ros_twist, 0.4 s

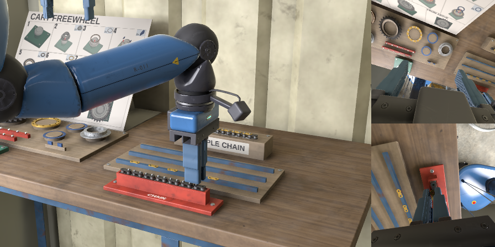R 353 -447 58, 1 -1 -100, -99 16 -1, 9. L 615 -66 295, 0 0 -100, 0 -100 0, 94. Base. Camera -433 -676 420, 91 29 -31, 30 -95 0

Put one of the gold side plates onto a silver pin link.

right_twist: {linear: {x: -0.005, y: 0.006, z: 0.000}, angular: {x: 0.00, y: 0.00, z: -0.01}}
right_gripper: {position: 0.007}
left_twist: {linear: {x: 0.000, y: 0.000, z: 0.000}, angular: {x: 0.00, y: 0.00, z: 0.00}}
left_gripper: {position: 0.094}
cmd_vel: {linear: {x: 0.000, y: 0.000}, angular: {z: 0.000}}
